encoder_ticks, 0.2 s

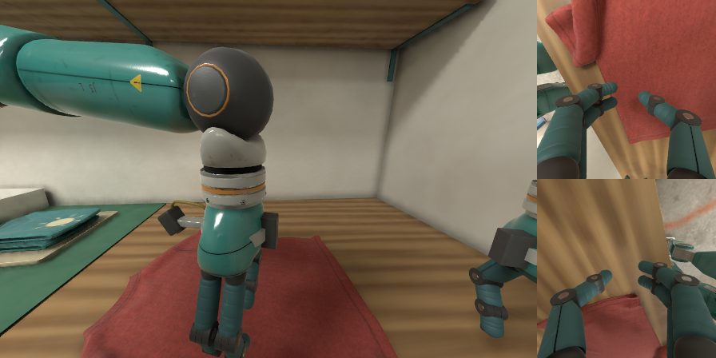R joints 97 60 -101 114 89 -63 -111, 403 -177 70, 0 0 -100, -100 -6 0, 36, tips 0 -29 145, 12 24 146, -12 24 146. L joints 82 52 -79 123 -100 82 93, 342 108 81, 0 0 -100, 100 7 0, 29, tips 0 25 144, 12 -20 145, -12 -20 145. Torso joints 482. Base. Head 18 14. Camera 197 28 288, 92 29 -24, 30 -95 0
3147,2735,897,3343,3064,1329,781,36,0,-29,145,12,24,146,-12,24,146,2978,2638,1149,3447,914,2978,3101,29,0,25,144,12,-20,145,-12,-20,145,482,0,0,2048,2247,2209

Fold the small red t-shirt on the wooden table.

3157,2793,871,3412,3041,1343,819,20,0,-21,143,12,20,145,-12,20,145,2989,2614,1146,3472,908,2990,3125,35,0,27,146,12,-26,147,-12,-26,147,481,0,0,2048,2247,2209
